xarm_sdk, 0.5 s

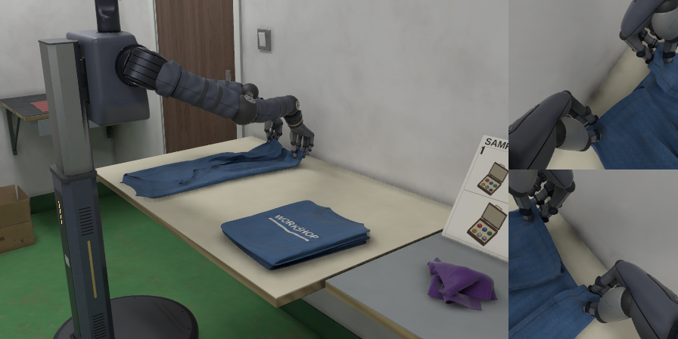R 704 -111 844, -13 -5 -99, 94 32 -14, 4, tips 15 33 126, 23 52 126, 4 52 127, -13 48 122, -28 49 109. L 710 65 856, -8 3 -100, -94 33 8, 0, tips 15 -39 125, 22 -53 126, 4 -51 126, -13 -47 122, -27 -48 110. Base. Camera -553 -1759 1489, 51 80 -32, 84 -55 -2
right.set_servo_cartesian([704.4, -111.1, 843.6, -172.1, 0.2, 108.6])
right.set_gripper_position(33)
right.move_thumb(15.4, 33.5, 126.0)
right.move_index(22.8, 52.3, 126.3)
right.move_middle(4.2, 52.1, 127.2)
right.move_ring(-12.9, 48.2, 122.2)
right.move_little(-27.9, 49.2, 109.3)
left.set_servo_cartesian([710.2, 65.5, 855.7, 175.3, -0.1, -109.5])
left.set_gripper_position(0)
left.move_thumb(15.3, -39.3, 125.0)
left.move_index(22.2, -53.2, 126.4)
left.move_middle(3.9, -51.4, 126.2)
left.move_ring(-12.7, -47.2, 121.9)
left.move_little(-27.3, -48.4, 109.6)
base.move(0.0, 0.0, 0.0)

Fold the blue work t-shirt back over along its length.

right.set_servo_cartesian([700.8, -110.5, 873.6, -174.1, -0.1, 109.2])
right.set_gripper_position(0)
right.move_thumb(16.7, 59.3, 116.1)
right.move_index(20.2, 38.9, 121.0)
right.move_middle(4.7, 42.4, 122.5)
right.move_ring(-12.5, 47.3, 121.5)
right.move_little(-27.8, 49.1, 109.3)
left.set_servo_cartesian([706.1, 68.4, 879.2, 175.2, -0.1, -109.4])
left.move_thumb(17.5, -60.9, 116.6)
left.move_index(20.2, -40.2, 121.5)
left.move_middle(4.3, -44.6, 122.8)
left.move_ring(-12.7, -47.3, 121.8)
left.move_little(-27.2, -48.4, 109.6)
base.move(0.1, 0.0, 0.0)
